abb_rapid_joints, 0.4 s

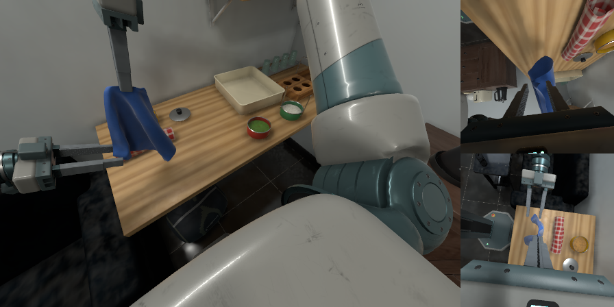R joints 120 30 -92 102 -56 79 -17, 533 -27 350, 0 34 -94, 100 1 0, 2. L joints 80 59 -82 121 125 -41 -47, 509 86 187, 0 -88 -47, 100 0 0, 47. Torso joints 626. Base. Head -34 54. Camera 116 -40 542, 49 -33 -81, -56 -83 0
T_ROB_R: MoveAbsJ [120.2,29.9,-91.7,101.7,-55.8,78.6,-17.2], vmax, fine, tool0;
T_ROB_R: g_MoveTo 1.9;
T_ROB_L: MoveAbsJ [79.8,59.4,-81.9,121.0,125.5,-41.0,-47.3], vmax, fine, tool0;
T_ROB_L: g_MoveTo 47.5;
Set_torso [625.8];
Set_base [0.0,0.0,0.0];
Set_head [-33.9,53.5];

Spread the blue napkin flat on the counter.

T_ROB_R: MoveAbsJ [120.2,30.0,-91.7,101.7,-55.8,78.6,-17.1], vmax, fine, tool0;
T_ROB_R: g_MoveTo 0.0;
T_ROB_L: MoveAbsJ [79.6,58.5,-82.3,121.3,124.1,-39.8,-46.2], vmax, fine, tool0;
